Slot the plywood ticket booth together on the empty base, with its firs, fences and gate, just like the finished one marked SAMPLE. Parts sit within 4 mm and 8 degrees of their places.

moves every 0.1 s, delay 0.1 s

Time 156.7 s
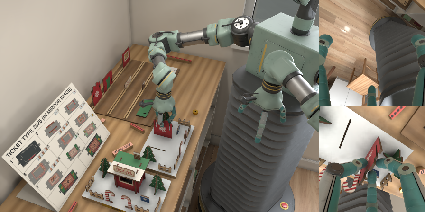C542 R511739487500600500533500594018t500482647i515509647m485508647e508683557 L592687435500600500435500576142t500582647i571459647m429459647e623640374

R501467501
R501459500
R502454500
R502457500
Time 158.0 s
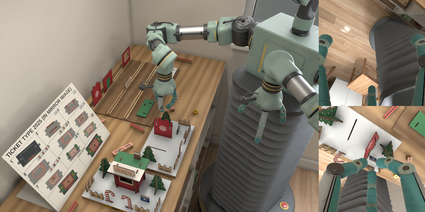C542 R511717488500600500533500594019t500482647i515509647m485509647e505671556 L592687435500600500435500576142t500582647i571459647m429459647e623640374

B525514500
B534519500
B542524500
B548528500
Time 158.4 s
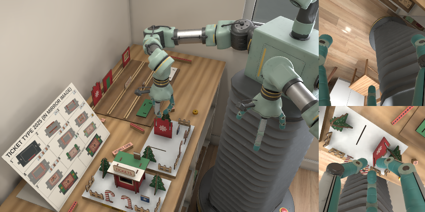C542 R507717477500600500533500594019t500482647i515509647m485509647e502671547 L588687424500600500435500576142t500582647i571459647m429459647e621641364

B552530500
B553530500
B552529500
B549528500
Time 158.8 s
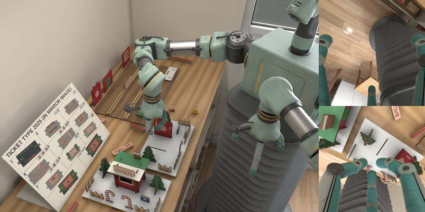C542 R498717454500600500533500594019t500482647i515509647m485509647e494671525 L580688401500600500435500576142t500582647i571459647m429459647e612640343

B544525500
B536521500
B528516500
B518510500
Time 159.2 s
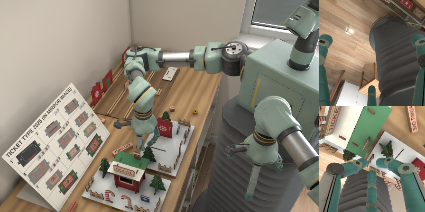C542 R492717435500600500533500594019t500482647i515509647m485509647e487671506 L573688382500600500435500576142t500582647i571459647m429459647e605640324

hold
hold
hold
hold
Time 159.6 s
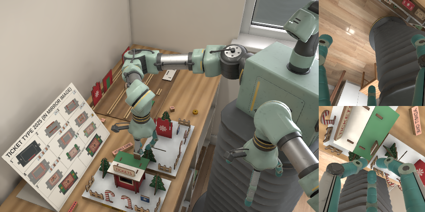C542 R491717433500600500533500594019t500482647i515509647m485509647e485670502 L572687380500600500435500576142t500582647i571459647m429459647e603640319

hold
hold
hold
hold
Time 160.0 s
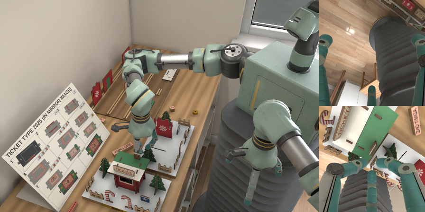C542 R491717432500600500533500594019t500482647i515509647m485509647e485671501 L572688380500600500435500576142t500582647i571459647m429459647e603640319

hold
hold
hold
hold
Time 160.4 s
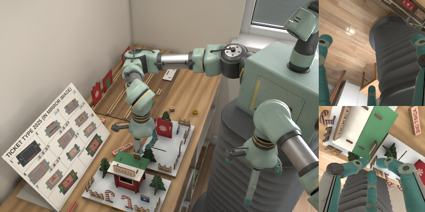C542 R491717433500600500533500594019t500482647i515509647m485509647e485671502 L572687380500600500435500576142t500582647i571459647m429459647e603640319

R501498500
R502493501
R501486504
R496480514500502500500
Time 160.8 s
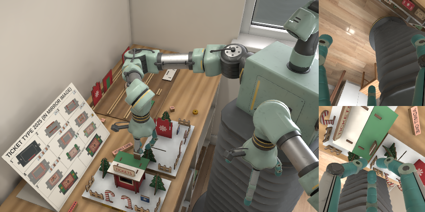C542 R491716433500600500533500594019t500482647i515509647m485509647e485670502 L572687380500600500435500576142t500582647i571459647m429459647e603640319

R488477527499506500500
R477481545499514501500
R469487560498522501500
R463494570498528501500
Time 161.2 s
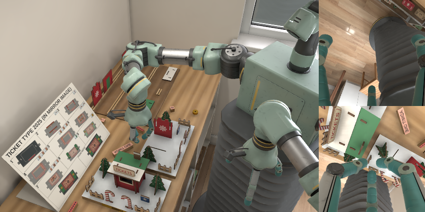C542 R486710442499600499541501591019t500482647i515509647m485508647e487666509 L572687380500600500435500576142t500582647i571459647m429459647e603640319

R462498574498531501500
R461501575498532502500
R461503574499532503500
R461504574499531503500
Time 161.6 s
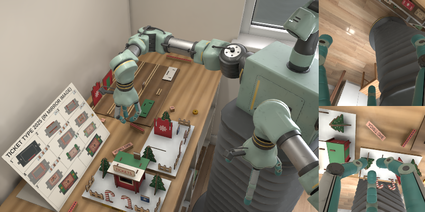C542 R473710466498600497570504572019t500482647i515509647m485508647e497662531 L572687380500600500435500576142t500582647i571459647m429459647e603640319

R461504574499531503500
R461504575499531503500
R461504575499532503500
R461504575499532503500
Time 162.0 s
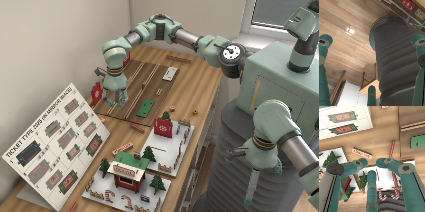C542 R460712491494600497590507543019t500482647i515509647m485508647e508657546 L572687380500600500435500576142t500582647i571459647m429459647e603640319

R461505574500531503500
R461506574500531503500
R461507573500531504500
R462509574501531504500
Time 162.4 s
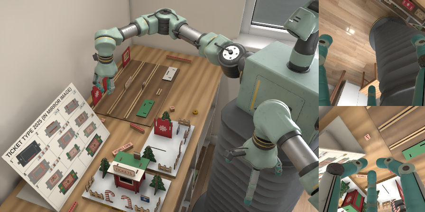C542 R447714515491600499599509509019t500482647i515509647m485508647e513653551 L572687380500600500435500576142t500582647i571459647m429459647e603640319

R463512572501530504500
R466519567501526503500
R470524558501521502500
R479527540501514502500
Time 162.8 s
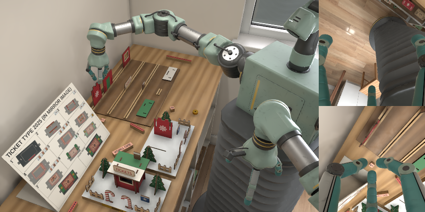C542 R434719539488599503596513476019t500482647i515509647m485508647e512654550 L572687380500600500435500576142t500582647i571459647m429459647e603641319

R487526524
R495521510
R499514503
R502507501
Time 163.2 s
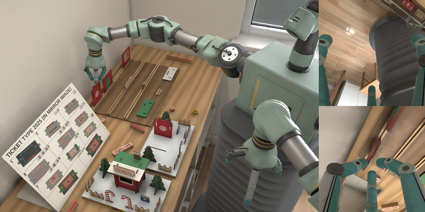C542 R430727548487599504593514467019t500482647i515509647m485508647e508659546 L572687380500600500435500576142t500582647i571459647m429459647e604641319

hold
R502500499
hold
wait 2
R501503498
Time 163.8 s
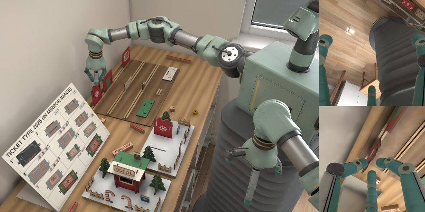C542 R430729548487599505594514467019t500482647i515509647m485508647e508659545 L572687380500600500435500576142t500582647i571459647m429459647e604641319

R499509496
R499518496
R500524497t500505500i496498500m504498500
R501523499
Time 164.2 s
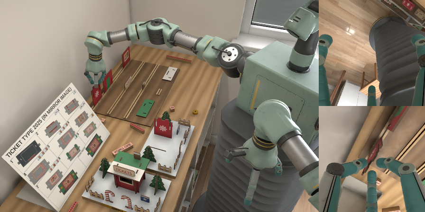C542 R429733547487599505594514467019t500482647i515509647m485508647e507661544 L572687380500600500435500576142t500582647i571459647m429459647e604640319

R502519500t500505500i496498500m505497500
R501511500t500505500i495497500m505497500
Rt500505500m505497500
Rt500500499i495497500m505497500
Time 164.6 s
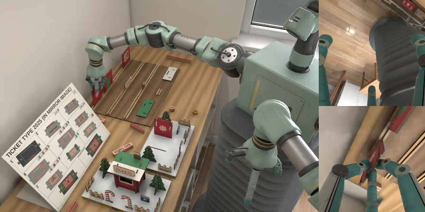C542 R429739547487599505594514467007t500488647i510506647m491506647e505663543 L572687380500600500435500576142t500582647i571459647m429459647e603641319

Ri495497499m505496499
Rt500500499i495496499
Rt500516493i484490489m516490488
Rt500529483i471483473m530482472
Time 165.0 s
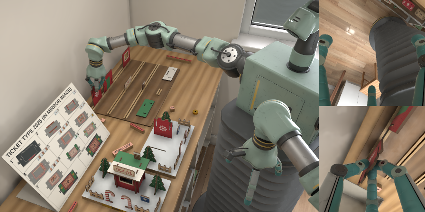C542 R429740547487599505594514467003t500486647i507504647m494504648e505664542 L572687380500600500435500576142t500582647i571459647m429459647e604641319

Rt500536473i463479458m538478457
Ri464478460
R501496500t500534474m537477458
R501487500m536477459
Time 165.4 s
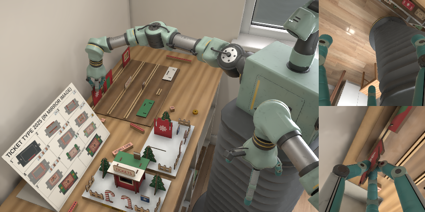C542 R429740547487599504594514467000t500490646i505504646m496504646e505664542 L572687380500600500435500576142t500582647i571459647m429459647e603640319

R501475499t500533475
R505458495500499500500
R511445488500497500500
R523441474500490499500
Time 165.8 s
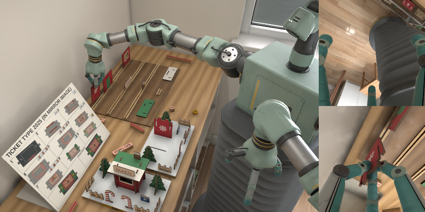C542 R429732546487599504594514468000t500491646i505504646m496504646e506661544 L572687380500600500435500576142t500582647i571459647m429459647e603640319

R535446460500481499500
R545459446499472498500e522481522
R551473438499466497500
R554485434499463496500
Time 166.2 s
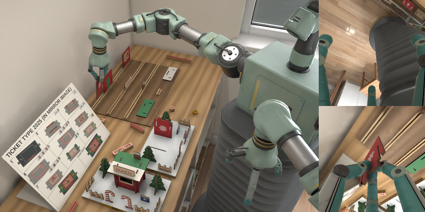C542 R439715533487599502599513489000t500491646i505504646m496504646e513653551 L572687380500600500435500576142t500582647i571459647m429459647e604641319

R555494432500462496500
R555500431500462495500
R556503430501462495500
R557504430501461496500
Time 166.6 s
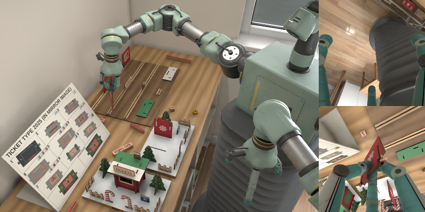C542 R456713511491600498595509530000t500491646i505504646m496504646e518650554 L572687380500600500435500576142t500582647i571459647m429459647e603641319

R558504432501461496500
R560505435501461497500
R564507439502462496500
R568511445502463497500
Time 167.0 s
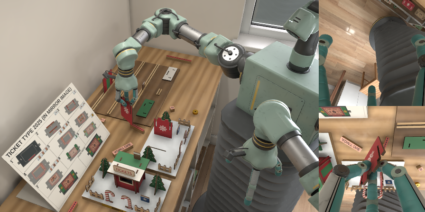C542 R475715488496600498573504568000t500491646i505504646m496504646e514652551 L572687380500600500435500576142t500582647i571459647m429459647e603641319

R570517452502464497500
R565526461502470498500e476524473
R556534469501477498500e479525474
R538536480501486499500e484520479
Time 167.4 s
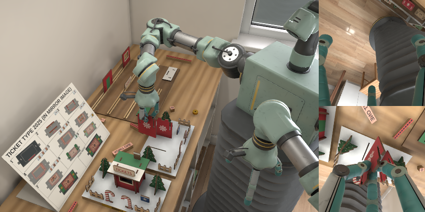C542 R496722473499600500542500591000t500491646i505504646m496504646e506660543 L572687380500600500435500576142t500582647i571459647m429459647e603641319

R522533489e491518488
R509525496e496512494
R504517499
hold
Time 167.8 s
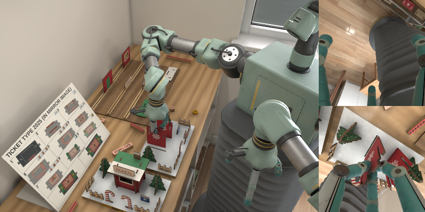C542 R503732469500600500534500594000t500491646i505504646m496504646e502666538 L572687380500600500435500576142t500582647i571459647m429459647e603640319

hold
hold
R501499500
hold
hold
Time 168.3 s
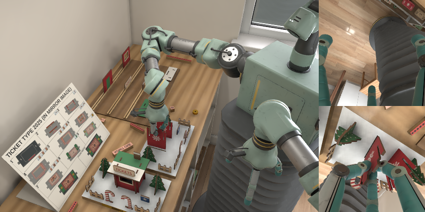C542 R503734468500600500534500594000t500491646i505504646m496504646e502667538 L572687380500600500435500576142t500582647i571459647m429459647e603640319

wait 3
R502500500
R503502499499500500500
R503503499
R503504499
R502505500
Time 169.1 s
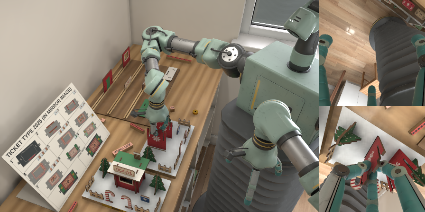C542 R504735468500600500534500594000t500491646i505504646m496504646e502667538 L572687380500600500435500576142t500582647i571459647m429459647e603640319

R502506500
hold
R502502500
hold
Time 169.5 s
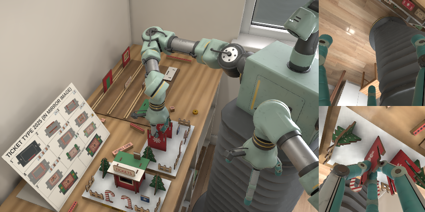C542 R504737468500600499534500594000t500491646i505504646m496504646e502667538 L572687380500600500435500576142t500582647i571459647m429459647e603640319

hold
R502497500
R501495500
hold
R501496500500500501500
R502498500
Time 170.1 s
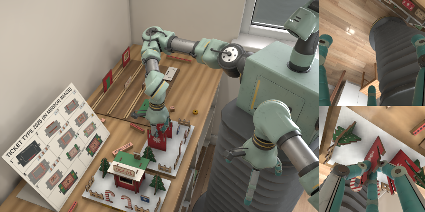C542 R504736468500600499534500594000t500491646i505504646m496504646e502667538 L572687380500600500435500576142t500582647i571459647m429459647e603640319

R502500500
R501502500
R501503500
hold
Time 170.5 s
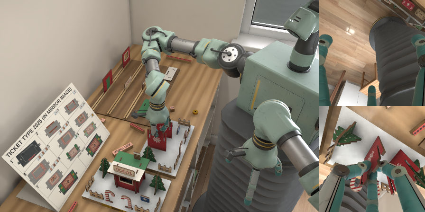C542 R504737468500600499534501594000t500491646i505504646m496504646e502667538 L572687380500600500435500576142t500582647i571459647m429459647e603640319

hold
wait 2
R501500500
R501502500t500526483i471482473m530481472
R501503500t500509495i489493492m512493492
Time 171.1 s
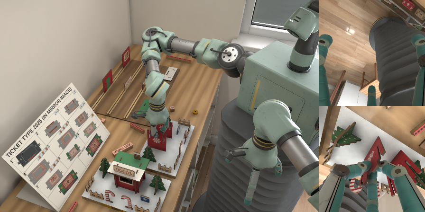C542 R504738468500600499534501594000t500491646i505504646m496504646e502668538 L572687380500600500435500576142t500582647i571459647m429459647e603640319

Rt500499500i501500500m499500500
Rt500498500i501501500m498501500
R502499500t500498500i502501500m498501500
Rt500497499i503501499m497501499
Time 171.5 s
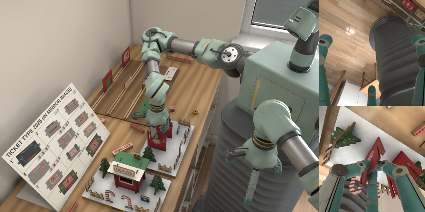C542 R504739468500600499534501594004t500488647i507506647m493506647e502668538 L572687380500600500435500576142t500582647i571459647m429459647e603640319

Rt500492500i507503500m492503500
Ri507503500
Rt500498500
Rt500501500
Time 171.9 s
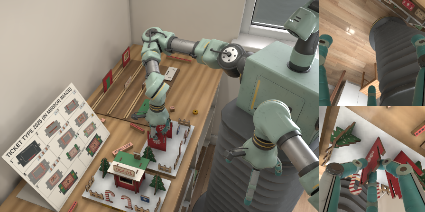C542 R504739468500600499534501594016t500481646i512508646m487508647e502668538 L572687380500600500435500576142t500582647i571459647m429459647e603640319

R502496500
R502490501
R502479502
R501466501
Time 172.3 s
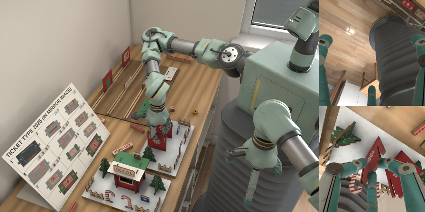C542 R504738468500600500534501594019t500482646i515509646m485509647e502668538 L572687380500600500435500576142t500582647i571459647m429459647e603640319

R496459503500502500500
R487461507500505500500
R478469513501514500500
R472480518501526499500
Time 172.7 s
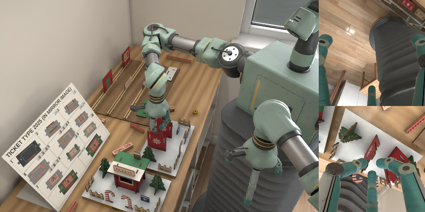C542 R502727469499600499536501593019t500482646i515509646m485509647e503663540 L572687380500600500435500576142t500582647i571459647m429459647e603640319

R469487521501536499500
R468492522501541499500
R469494523501543500500
R470496523502543500500
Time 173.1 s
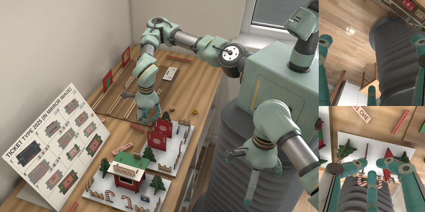C542 R493722476501600500565499576019t500482646i515509646m485509647e507659544 L572687380500600500435500576142t500582647i571459647m429459647e603640319

R471497524501544499500
R471498525501543499500
R471498527501543499500
R472499528501543499500
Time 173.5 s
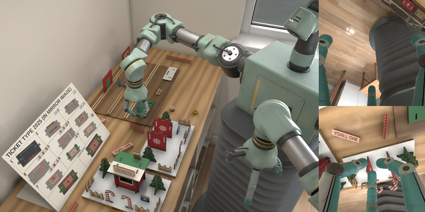C542 R482721484502600501593498536019t500482646i515509646m485509647e510656547 L572687380500600500435500576142t500582647i571459647m429459647e603640319

R473499528501543499500
R474499528500543499500
R475499529500543500500
R476500530500543500500
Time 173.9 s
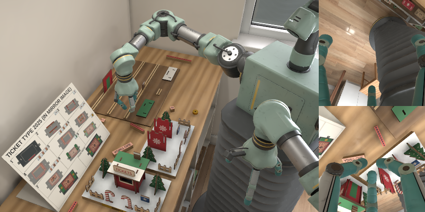C542 R473721493504600500599496488019t500482646i515509646m485509647e512654550 L572687380500600500435500576142t500582647i571459647m429459647e603640319

R477500531500543499500e504500505
R477500532500543499500
R478499532499543499500
R478499532499543500500
